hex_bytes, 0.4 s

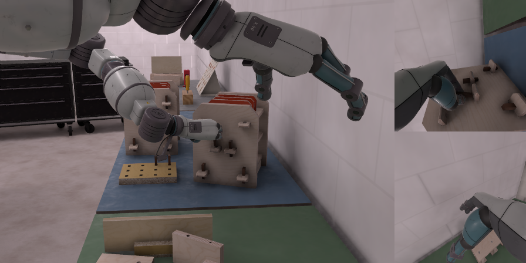R 159 109 584, 44 72 54, 77 0 -64, 119, tips 21 -14 152, 34 129 154, 9 130 155. L 55 381 1324, 35 38 85, -93 20 30, 0, tips 21 -45 153, 25 -68 155, 9 -55 78. Base. Camera 565, 0 26 96, 100 1 0

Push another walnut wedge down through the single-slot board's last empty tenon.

8008008008008008000008008008008008008008008008007FC7F47FA7E688C877FFC8097E27F28058247E8800800800800800800
